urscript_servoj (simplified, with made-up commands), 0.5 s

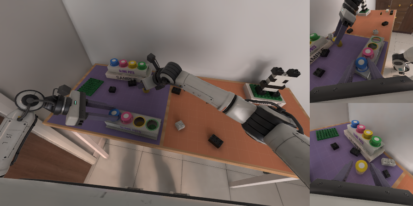R joints 61 8 -70 75 -139 54 24, 626 103 56, 54 46 -71, 65 -76 0, 68. L joints -3 40 7 116 -98 79 -49, 421 216 59, 32 -70 -64, -91 -42 0, 45. Torso joints 300. Base. Camera 145 7 502, 62 6 -78, 10 -100 0
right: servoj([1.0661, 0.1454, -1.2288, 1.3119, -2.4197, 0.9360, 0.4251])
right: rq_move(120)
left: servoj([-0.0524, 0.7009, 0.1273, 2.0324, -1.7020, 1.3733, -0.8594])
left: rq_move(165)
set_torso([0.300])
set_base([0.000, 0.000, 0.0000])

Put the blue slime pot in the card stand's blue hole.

right: servoj([1.0674, 0.1445, -1.2284, 1.3082, -2.4179, 0.9346, 0.4227])
right: rq_move(176)
left: servoj([-0.0536, 0.7009, 0.1281, 2.0328, -1.7021, 1.3732, -0.8599])
left: rq_move(119)
set_base([0.000, 0.000, 0.0003])
